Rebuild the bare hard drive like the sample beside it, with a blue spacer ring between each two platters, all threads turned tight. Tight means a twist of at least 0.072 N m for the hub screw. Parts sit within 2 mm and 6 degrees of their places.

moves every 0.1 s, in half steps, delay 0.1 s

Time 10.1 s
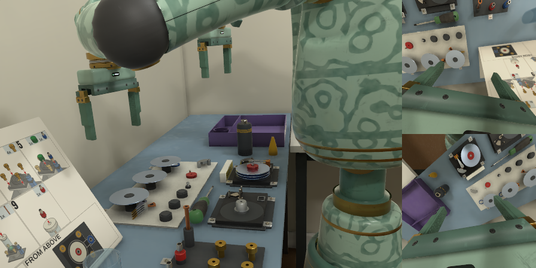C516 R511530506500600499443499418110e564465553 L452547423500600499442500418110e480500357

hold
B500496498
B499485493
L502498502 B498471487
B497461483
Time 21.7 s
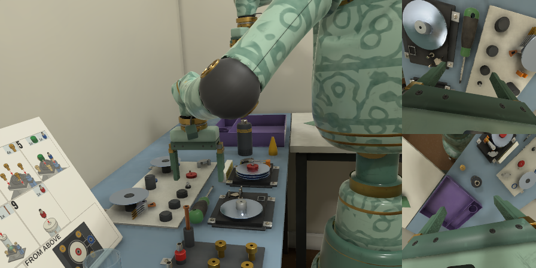C516 R539530547499600497425497434110e602466582 L491588452501600499404501527103e509523381

L428498570
L428500570e483524586
L428500568e483518588
L429500568e482508588
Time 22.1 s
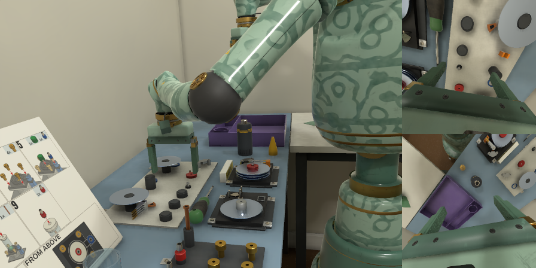C516 R539530547499600497425497434110e602466582 L473588469501600499403501526103e503530405

L431500565e482498588
L438500560e486492583
L451500546
L468500530
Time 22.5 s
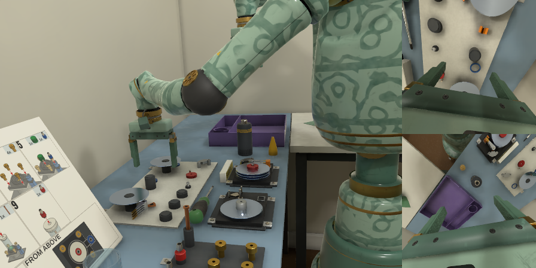C516 R539530547499600497425497434110e602466582 L461588481501600499404501526103e500529420

L481500515
L493500504
hold
hold
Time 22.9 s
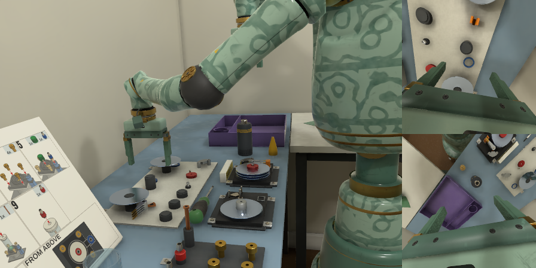C516 R539530547499600497425497434110e602466582 L457588484500600499403500526103e499527426

hold
hold
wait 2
L501508498500500500460
L501516498500500500460
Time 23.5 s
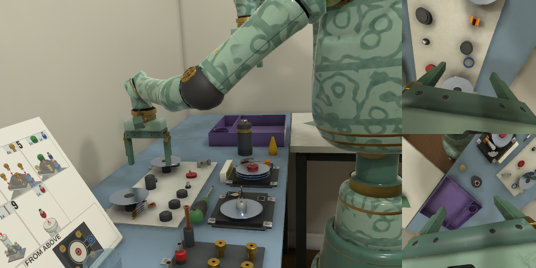C516 R539530547499600497425497434110e602466582 L457588484500600499403500526103e499527426

L500528500502500500460
L500538500500500502480
L502542500
L502540500500500500500
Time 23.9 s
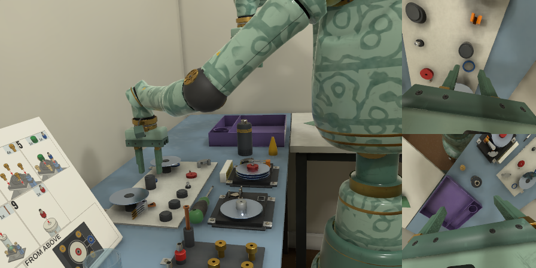C516 R539530547499600497425497434110e602466582 L458595484499600499403500526044e501529427

L500530500
L500518500
L500508500
hold
